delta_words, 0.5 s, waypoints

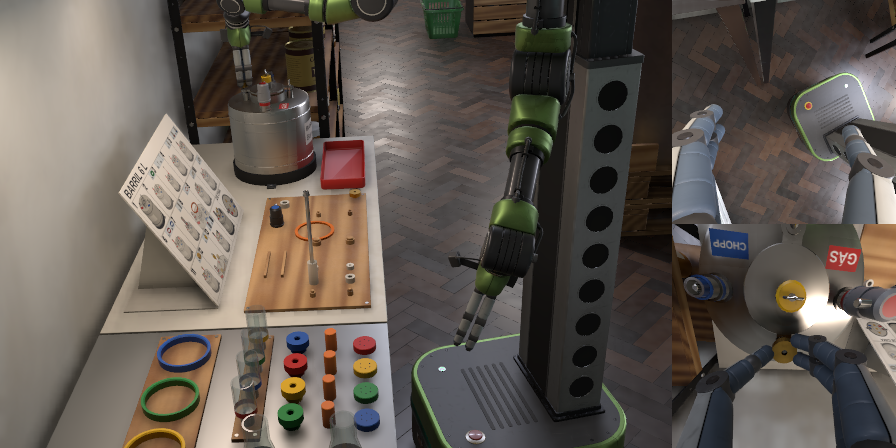R -277 612 1977, 1 100 -7, 17 -7 -98, 19, tips 0 -20 145, 12 16 146, -12 16 147. L 207 856 1219, -26 94 22, 36 -12 93, 126, tips 0 75 145, 12 -74 147, -12 -74 147. Base. Camera 868, -3 47 88, 100 6 0

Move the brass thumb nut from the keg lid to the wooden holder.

R up 2 ccw 5 close 16t500510496i500493498m500491497 L right 0 B500500500
